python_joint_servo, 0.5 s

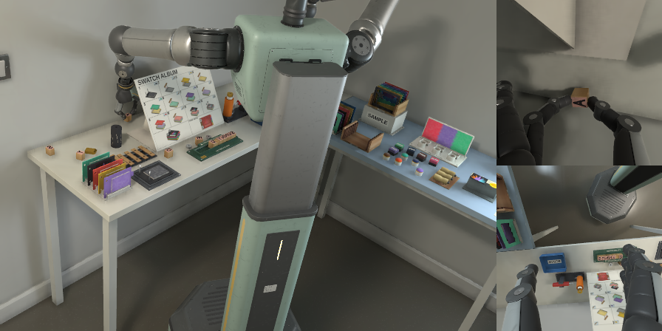R joints 137 45 -126 132 -69 24 51, 410 -220 365, 0 0 -100, -50 86 0, 126, tips 0 -75 145, 23 74 147, 0 74 147, -23 74 147. L joints 74 40 -107 55 -47 6 52, 667 372 48, 22 -10 -97, -50 84 -20, 22, tips 0 21 145, 23 -98 133, 0 -19 146, -23 -99 133. Torso joints 856. Base. Camera -1231 642 1074, 77 -35 -54, -32 -94 15
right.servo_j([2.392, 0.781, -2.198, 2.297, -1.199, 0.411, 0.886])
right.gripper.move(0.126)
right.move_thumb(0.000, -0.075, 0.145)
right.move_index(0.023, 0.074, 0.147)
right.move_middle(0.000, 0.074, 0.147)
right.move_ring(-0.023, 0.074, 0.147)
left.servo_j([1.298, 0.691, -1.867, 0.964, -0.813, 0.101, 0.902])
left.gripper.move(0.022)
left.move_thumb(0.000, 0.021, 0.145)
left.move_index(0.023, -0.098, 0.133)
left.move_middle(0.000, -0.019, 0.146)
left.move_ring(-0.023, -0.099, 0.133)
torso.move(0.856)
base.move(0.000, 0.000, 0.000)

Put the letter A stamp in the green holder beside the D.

right.servo_j([2.391, 0.782, -2.199, 2.296, -1.199, 0.410, 0.885])
left.servo_j([1.451, 1.016, -1.995, 1.346, -0.730, 0.031, 0.455])
left.gripper.move(0.007)
left.move_thumb(0.000, 0.011, 0.142)
left.move_index(0.023, -0.089, 0.140)
left.move_middle(0.000, -0.005, 0.142)
left.move_ring(-0.023, -0.089, 0.140)
